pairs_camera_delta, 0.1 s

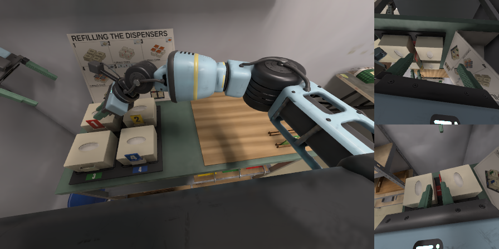R -285 -38 408, -82 41 39, -14 -81 56, 22. L -490 -122 424, 57 41 72, 1 -87 49, 110. Base. Head -8 55. Camera 1302, 0 -57 -82

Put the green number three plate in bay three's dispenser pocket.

R: position x=+65 y=+5 z=-1 rotation rx=-0.2 ry=-0.2 rz=-0.2 | L: position x=+0 y=+0 z=+0 rotation rx=+0.0 ry=-0.1 rz=+0.0 | base forward=+0 left=+0 turn_left=+0.0
